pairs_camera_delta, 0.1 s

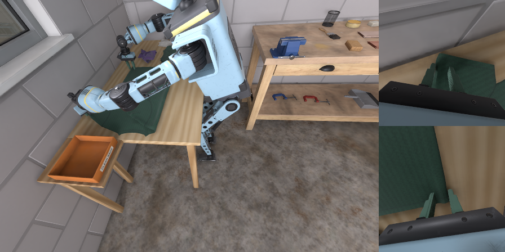R -475 -485 1310, 9 63 77, -99 -4 14, 31. L -632 -87 996, -38 26 89, 62 -64 46, 31. Base. Camera 1481, -8 -63 -77

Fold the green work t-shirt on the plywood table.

R: position x=+3 y=+2 z=+2 rotation rx=+0.2 ry=-0.4 rz=+0.3 grip=-4 | L: position x=+2 y=+1 z=+4 rotation rx=-0.5 ry=-0.1 rz=+0.2 grip=-5 | base forward=+0 left=+0 turn_left=+0.0
